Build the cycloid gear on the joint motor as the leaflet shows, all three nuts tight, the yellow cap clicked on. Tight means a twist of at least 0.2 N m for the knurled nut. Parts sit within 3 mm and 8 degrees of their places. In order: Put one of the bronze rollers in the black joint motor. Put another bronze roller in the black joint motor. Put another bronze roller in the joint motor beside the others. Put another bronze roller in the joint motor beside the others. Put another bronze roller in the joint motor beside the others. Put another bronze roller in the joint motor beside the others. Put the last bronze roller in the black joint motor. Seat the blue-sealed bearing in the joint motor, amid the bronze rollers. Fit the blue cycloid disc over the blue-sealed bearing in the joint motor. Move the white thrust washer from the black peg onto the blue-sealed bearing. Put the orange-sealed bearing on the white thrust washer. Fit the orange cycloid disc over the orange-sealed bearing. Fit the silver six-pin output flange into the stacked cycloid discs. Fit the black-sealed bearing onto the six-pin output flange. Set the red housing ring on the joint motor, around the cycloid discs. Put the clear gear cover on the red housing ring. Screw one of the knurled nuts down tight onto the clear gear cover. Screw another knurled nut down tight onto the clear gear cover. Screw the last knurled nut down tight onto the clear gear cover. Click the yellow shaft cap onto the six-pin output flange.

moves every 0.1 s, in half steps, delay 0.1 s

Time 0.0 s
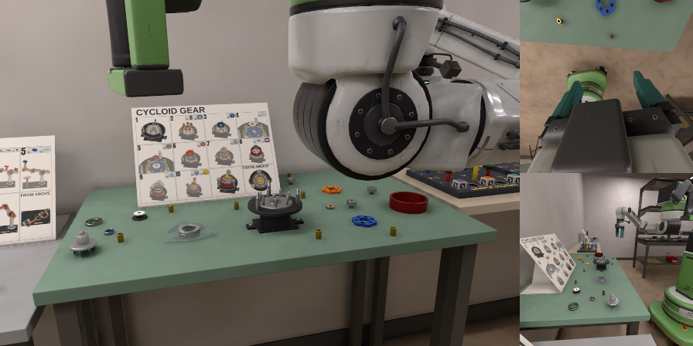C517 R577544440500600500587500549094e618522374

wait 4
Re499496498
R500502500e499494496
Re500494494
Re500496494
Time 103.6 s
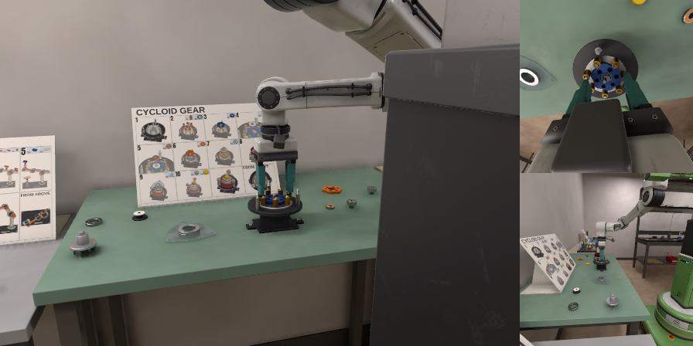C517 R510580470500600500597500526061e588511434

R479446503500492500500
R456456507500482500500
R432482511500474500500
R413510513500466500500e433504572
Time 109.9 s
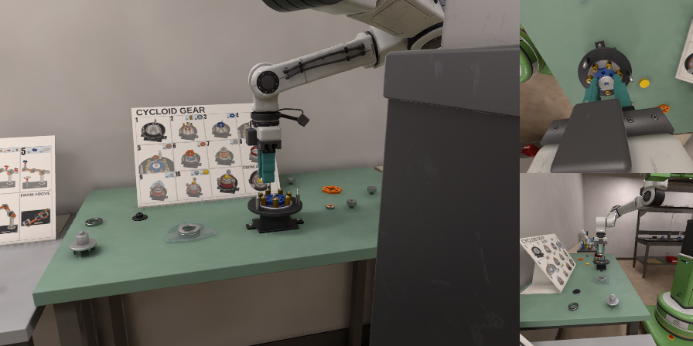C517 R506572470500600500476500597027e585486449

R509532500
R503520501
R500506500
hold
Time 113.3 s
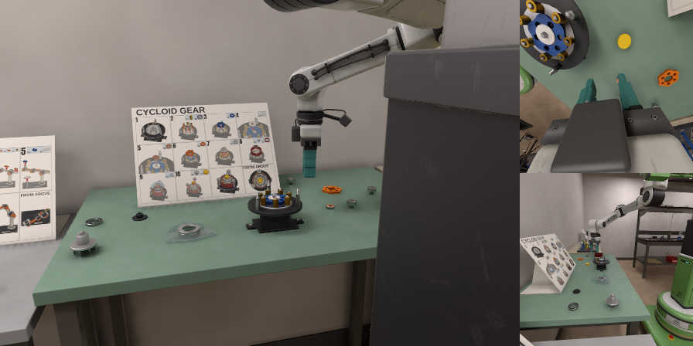C517 R535576492499600499507501600042e593483439

R562572529502528499500
R550570520500524500500e496540493
R535556510500518500500
R522538506502512499500
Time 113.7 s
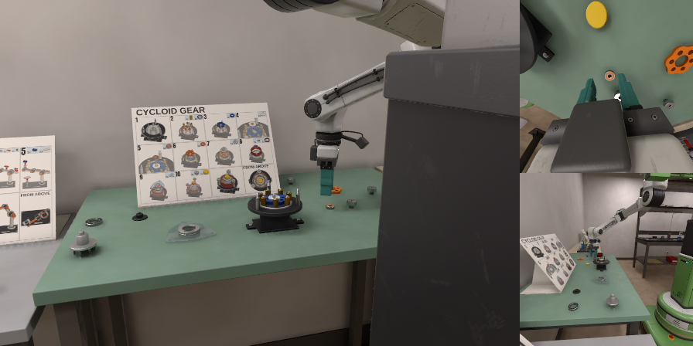C517 R547591498499600499526501597042e593492437

R511518503
hold
R500500500
hold
R500502500
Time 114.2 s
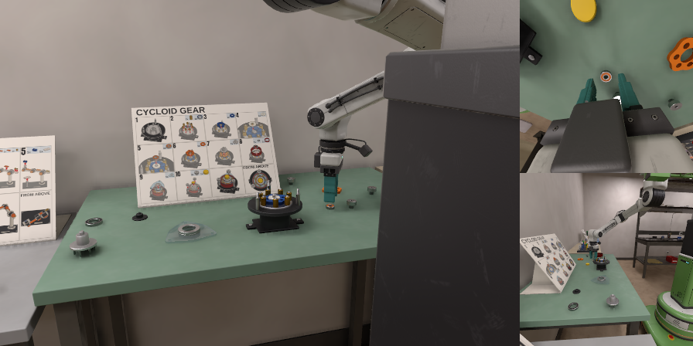C517 R549594498500600500529500596042e593495436

R499514498
R499528498
R499532498
R500524500
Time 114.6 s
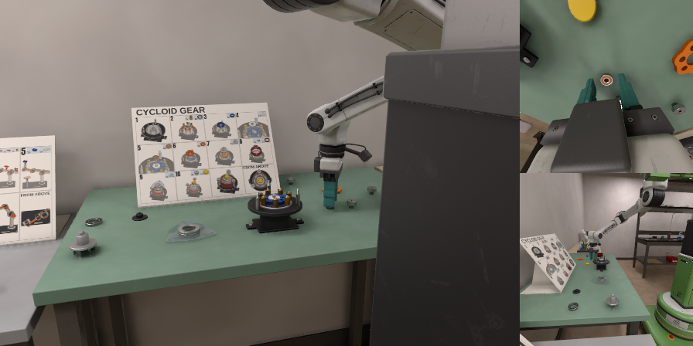C517 R549598498500600500529500596042e592497436

R500514500500502500500
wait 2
R500498500500500500460
R500498500500500500460
R500500500500500500460
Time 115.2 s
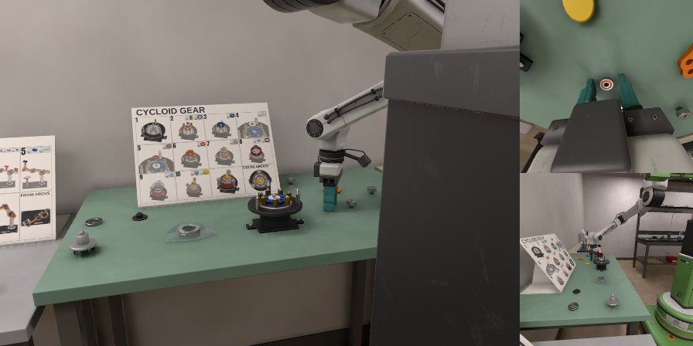C517 R549601498500600500530500595042e591500437

hold
hold
R500498500500500500464
hold
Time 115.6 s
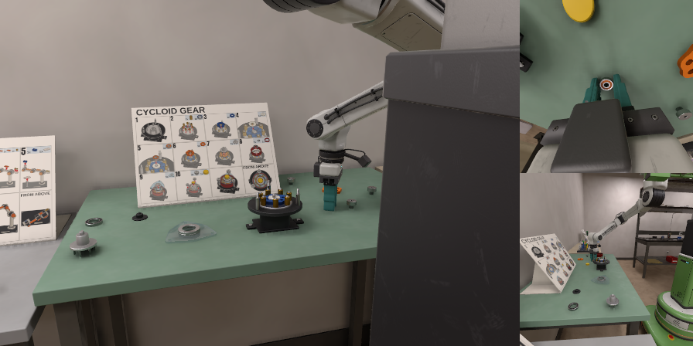C517 R549601498500600500530500595024e591500437

hold
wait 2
R499476498
R498450497
R488424491500504500500e518452495
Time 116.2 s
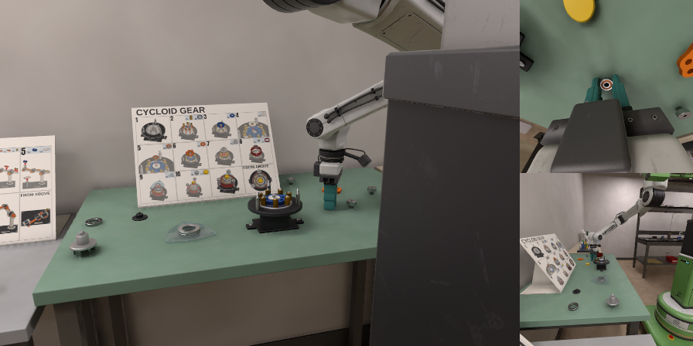C517 R548599498500600500530500595023e592499436

R473412481500510500500e518446495
R453414467499518498500
R438430455498524501500
R424450447498528501500
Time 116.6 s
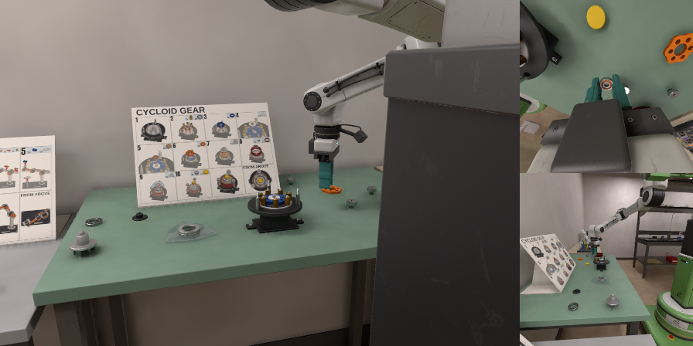C517 R543582494500600501537499593023e595489435

R416464442498532501500
R413474439500534500500e487518514
R414478438500532500500e481522520
R421482441500530500500e478526522
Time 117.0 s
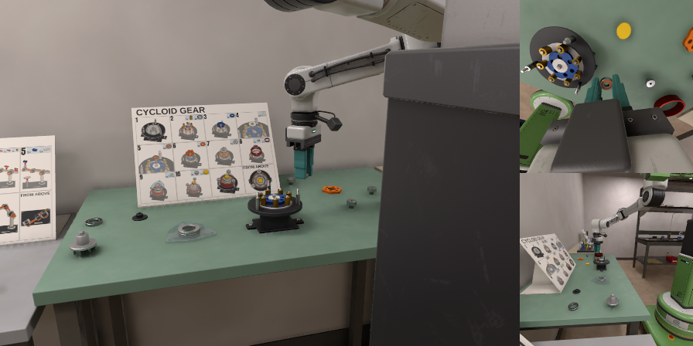C517 R526574482500600500557500582023e594490436

R427488449498528501500
R447506463498520501500
R466524476500512500500
R483534487500506500500
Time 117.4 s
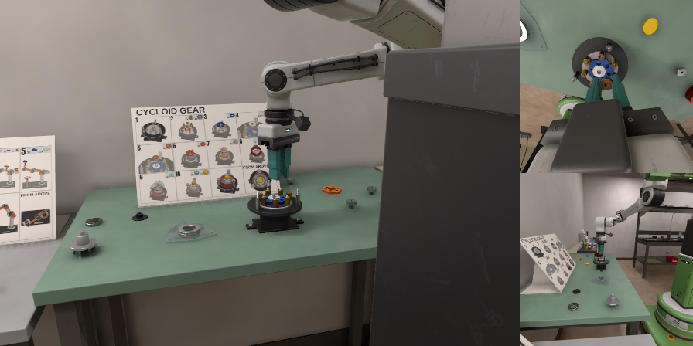C517 R512572472500600500571500570023e590496440

R494532494
R499520498
R500506500
hold
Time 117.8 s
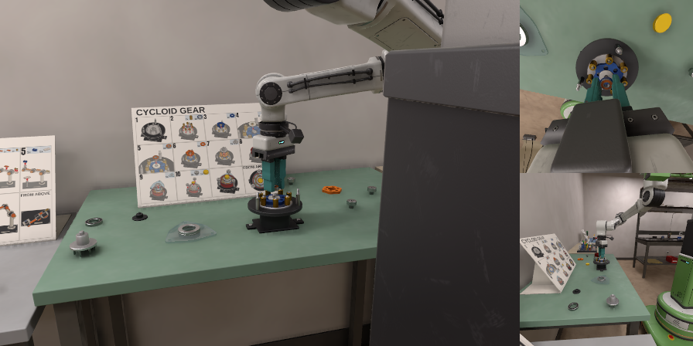C517 R509578470500600500573500568023e588502440

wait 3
R500502500500502500500
R499506498
R499510498
R500510500
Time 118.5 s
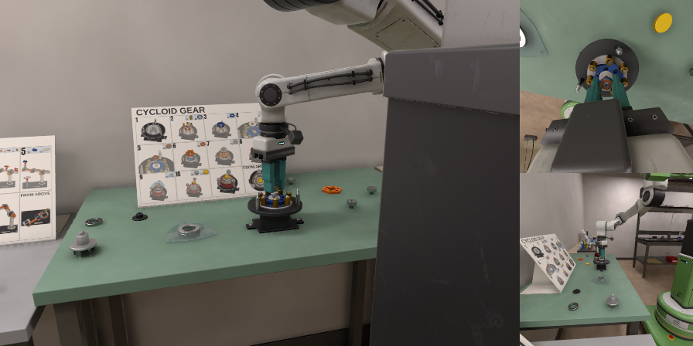C517 R509579470500600500574500568023e588502440

R500510500
R500510500
R499512498
R499510498500500500510
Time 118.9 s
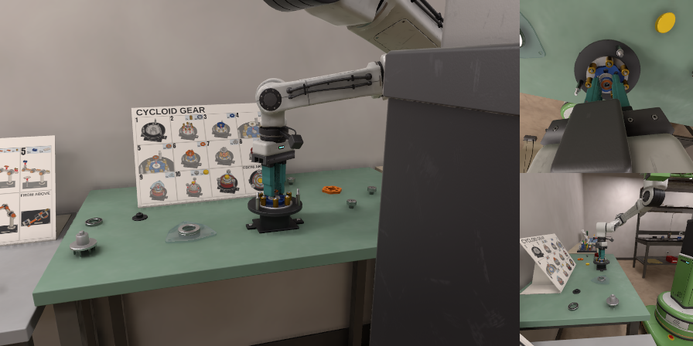C517 R509581470500600500574500568023e587503439

R500506500500500500504
hold
hold
hold
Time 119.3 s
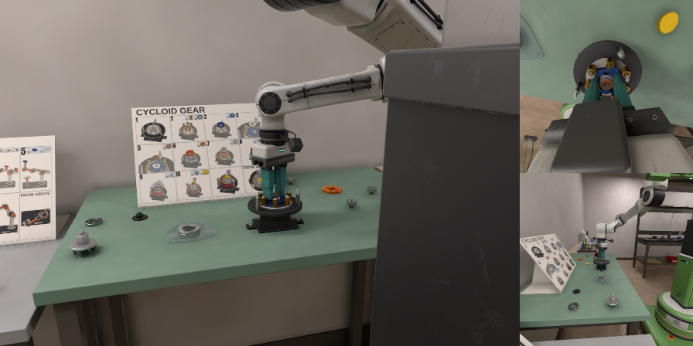C517 R509582470500600500574500568032e587504439

hold
hold
hold
R502478499
R502454499500500500540
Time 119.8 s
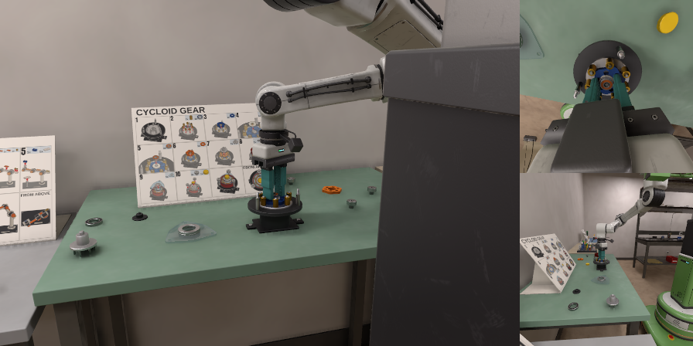C517 R509582470500600500574500568027e587504439

R505438504500500500540
R510438517500500500540e510452510
R530468545500500500540
R549504571500502500540
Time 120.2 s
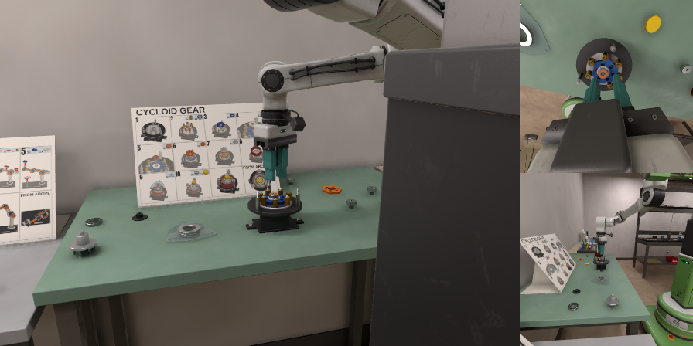C517 R511570473500600500574500568030e589497440

R560528581500504500540
R561532583500504500532
R561534583
R562534585500502500500
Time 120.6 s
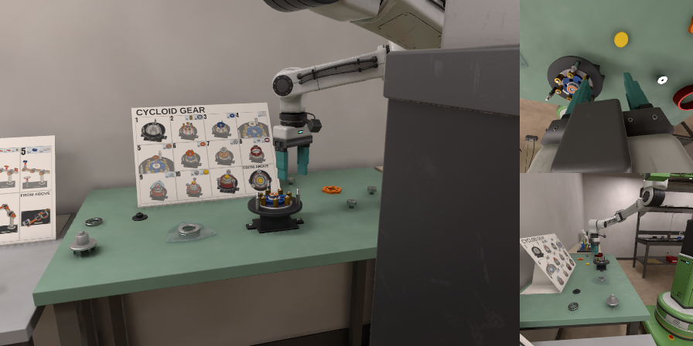C517 R523576490500600500575500566066e590495440

R561534583502504499500
R559532584502504499500e481504523
R559532584e476504527
R559532584502502499500e471508530
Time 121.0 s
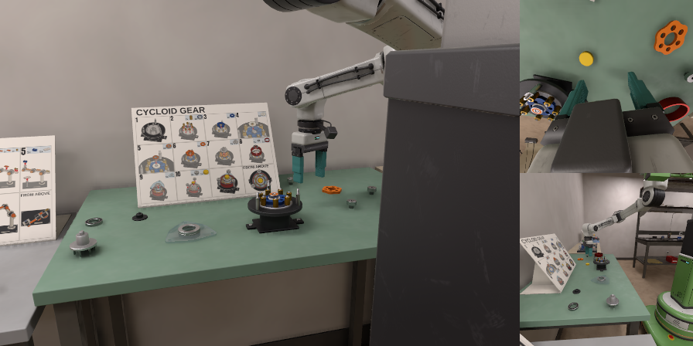C517 R536583507500600499577500564076e587497443

R558534582500504500500e465516531
R558532582500504500500e458516535
R555530577e453520538
R550528568502502499500e453516534
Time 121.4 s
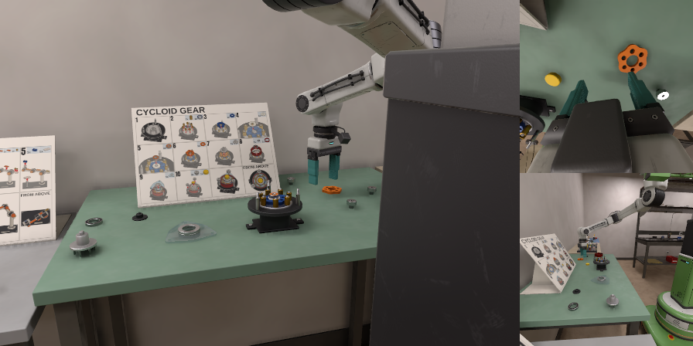C517 R549590525500600499578501562076e580499450

R536522551
R525514536502502499500
R513506518
hold
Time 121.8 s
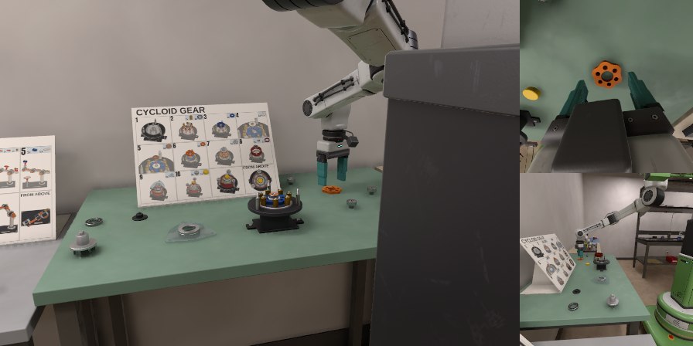C517 R556594535500600499579501561076e571502456

hold
hold
R499514498500498500500
R498526497500496500500
R498528497
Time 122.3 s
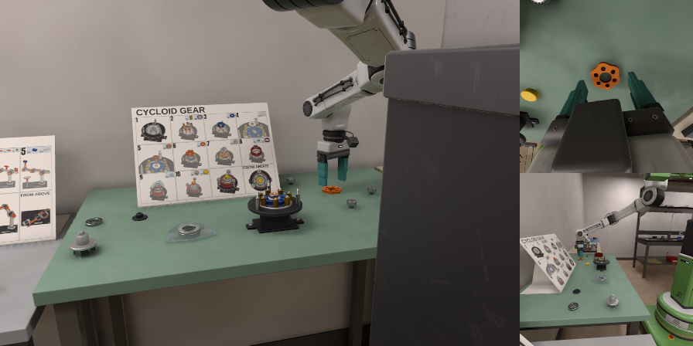C517 R556595535500600500579500562076e570503457

R499522498502498499500
hold
R500504500
hold
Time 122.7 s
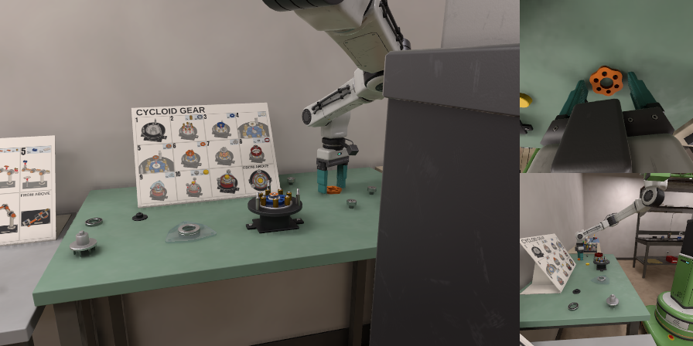C517 R556600535500600500578500563076e568506457

R500500500500500500460
R500498500500500500460
R500498500500500500460
R500500500500500500460
R500500500500500500460
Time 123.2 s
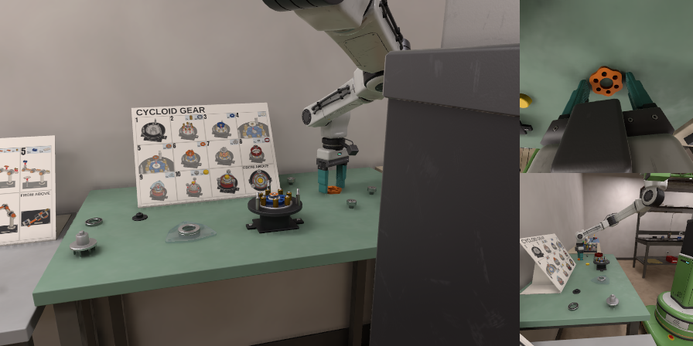C517 R556600535500600500578500563064e568506457

R499500498500500500460
R499500498500500500490
R500500500500500500490
R500500500500500500490
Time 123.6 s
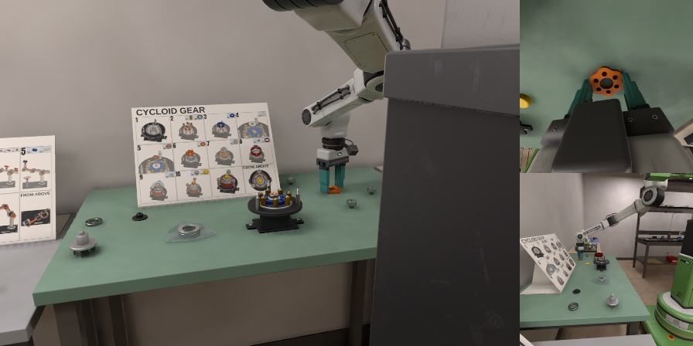C517 R556600535500600500578500563056e568506457

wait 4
R499476498
R496450493e529466495
R484428477
R470426455498498501500
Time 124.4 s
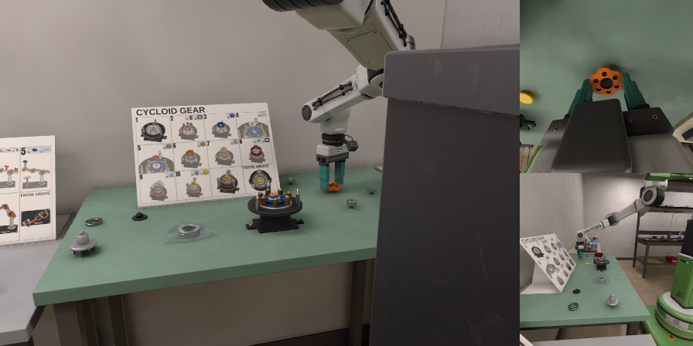C517 R555595534501600500578499563056e571503456

R454440434498496501500
R443460420e548474463
R436474412498496501500
R436476412498496501500
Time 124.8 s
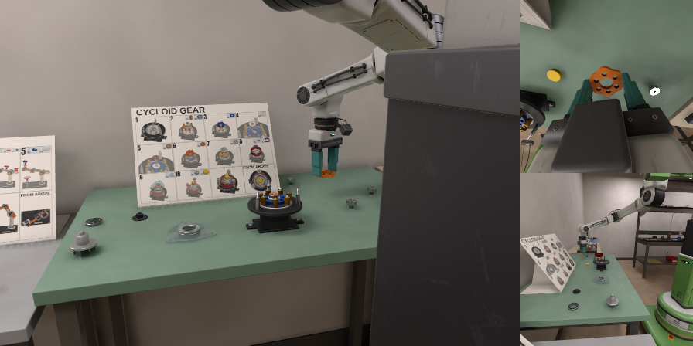C517 R546583522501600500576499564056e583495449

R436478412498496501500
R436478412500496500500e521494477
R435478410500496500500e517494481
R434476411498496501500e511498487
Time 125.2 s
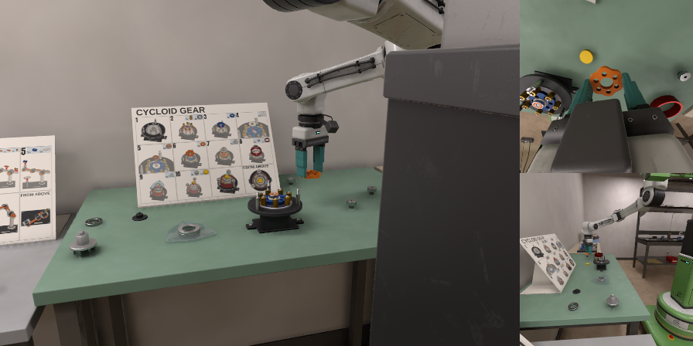C517 R533578503501600500575499567056e589494442

R436478412498496501500e507500492
R437478414498496501500
R441478416
R444482421500496500500
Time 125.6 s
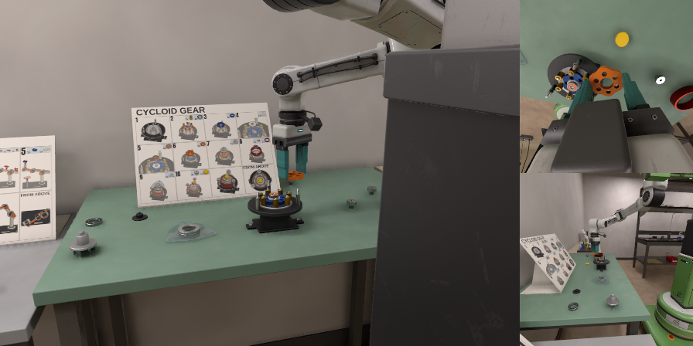C517 R520573485500600500573500569056e591493440

R456498438
R468514456
R482528476
R492530491
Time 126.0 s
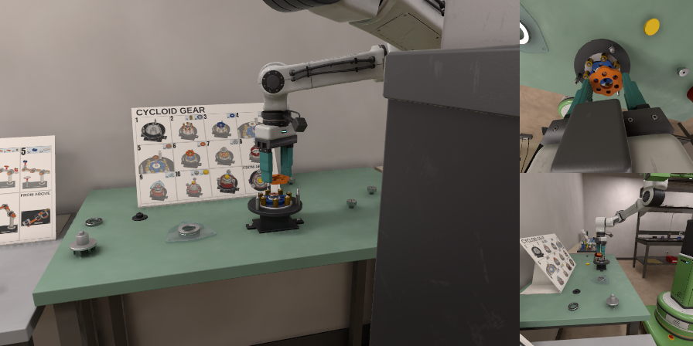C517 R511572471501600500571499570056e589497441

R499520498
hold
hold
hold
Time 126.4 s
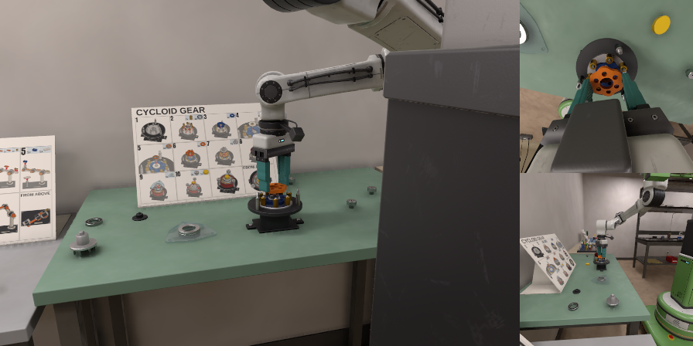C517 R510577470500600500571500570056e588500441

R499502498
R499504498
R500508500
R500508500
R500508500
